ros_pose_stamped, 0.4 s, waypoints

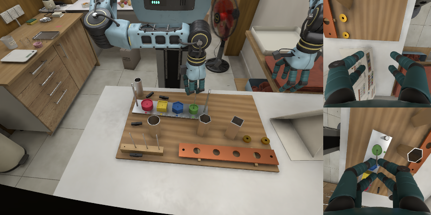R 340 124 160, -1 1 -100, 93 36 0, 2, tips 19 -10 131, 19 8 131, -19 8 131, -19 -8 130. L 295 451 195, 0 0 -100, -100 -10 0, 55, tips 18 36 130, 19 -36 131, -19 -36 131, -19 36 131. Base. Camera 816 97 608, -63 -14 -76, -16 99 -4
right_pose: {position: {x: 0.3395, y: 0.1241, z: 0.1597}, orientation: {x: -0.565, y: -0.825, z: -0.002, w: 0.007}}
right_gripper: {position: 0.0017}
right_thumb: {thumb_x: 0.0185, thumb_y: -0.0095, thumb_z: 0.1307}
right_index: {index_x: 0.0186, index_y: 0.0084, index_z: 0.1310}
right_middle: {middle_x: -0.0186, middle_y: 0.0076, middle_z: 0.1306}
right_ring: {ring_x: -0.0186, ring_y: -0.0075, ring_z: 0.1304}
left_pose: {position: {x: 0.2945, y: 0.4514, z: 0.1945}, orientation: {x: -0.741, y: 0.671, z: 0.000, w: 0.000}}
left_gripper: {position: 0.0555}
left_thumb: {thumb_x: 0.0181, thumb_y: 0.0359, thumb_z: 0.1304}
left_index: {index_x: 0.0186, index_y: -0.0358, index_z: 0.1307}
left_middle: {middle_x: -0.0186, middle_y: -0.0359, middle_z: 0.1307}
left_ring: {ring_x: -0.0186, ring_y: 0.0355, ring_z: 0.1309}
base: {forward: 0.0000, left: 0.0000, turn_left: 0.000}

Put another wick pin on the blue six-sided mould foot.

right_pose: {position: {x: 0.3395, y: 0.1241, z: 0.1599}, orientation: {x: -0.565, y: -0.825, z: -0.002, w: 0.007}}
right_gripper: {position: 0.0141}
right_thumb: {thumb_x: 0.0185, thumb_y: -0.0155, thumb_z: 0.1306}
right_index: {index_x: 0.0186, index_y: 0.0144, index_z: 0.1310}
right_middle: {middle_x: -0.0186, middle_y: 0.0154, middle_z: 0.1306}
right_ring: {ring_x: -0.0186, ring_y: -0.0152, ring_z: 0.1304}
left_pose: {position: {x: 0.2946, y: 0.4513, z: 0.1945}, orientation: {x: -0.741, y: 0.671, z: 0.000, w: 0.000}}
left_gripper: {position: 0.0558}
left_thumb: {thumb_x: 0.0181, thumb_y: 0.0360, thumb_z: 0.1304}
left_index: {index_x: 0.0186, index_y: -0.0361, index_z: 0.1307}
left_middle: {middle_x: -0.0186, middle_y: -0.0364, middle_z: 0.1307}
left_ring: {ring_x: -0.0186, ring_y: 0.0358, ring_z: 0.1309}
base: {forward: -0.0001, left: 0.0001, turn_left: 0.000}
